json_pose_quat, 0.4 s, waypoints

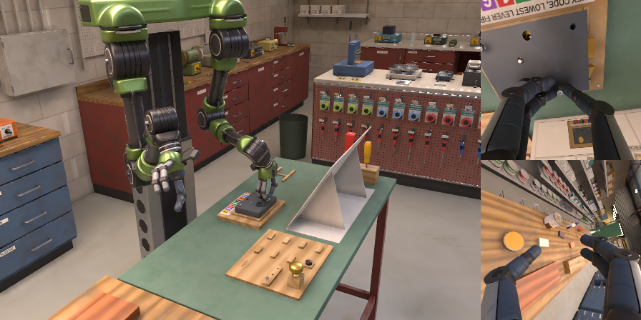R 500 -395 1259, 69 -62 -38, 0 -52 85, 60, tips 0 -39 145, 12 38 146, -12 38 146. L 246 255 930, 0 0 -100, 0 100 0, 8, tips 0 10 146, 12 -17 147, -12 -13 147. Base. Camera 1337 -963 1760, -66 65 -38, 71 71 -3
{"right": {"position": [0.500, -0.395, 1.259], "rotation": [0.455, 0.810, 0.179, 0.324], "gripper": 0.060, "thumb": [0.000, -0.039, 0.145], "index": [0.012, 0.038, 0.146], "middle": [-0.012, 0.038, 0.146]}, "left": {"position": [0.246, 0.255, 0.930], "rotation": [0.001, -0.001, 1.000, -0.002], "gripper": 0.008, "thumb": [0.000, 0.010, 0.146], "index": [0.012, -0.017, 0.147], "middle": [-0.012, -0.013, 0.147]}, "base": [0.000, 0.000, 0.000]}

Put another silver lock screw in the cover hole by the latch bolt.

{"right": {"position": [0.500, -0.396, 1.259], "gripper": 0.061, "thumb": [0.000, -0.040, 0.145], "middle": [-0.012, 0.039, 0.147]}, "left": {"gripper": 0.009, "thumb": [0.000, 0.011, 0.146], "middle": [-0.012, -0.014, 0.147]}}
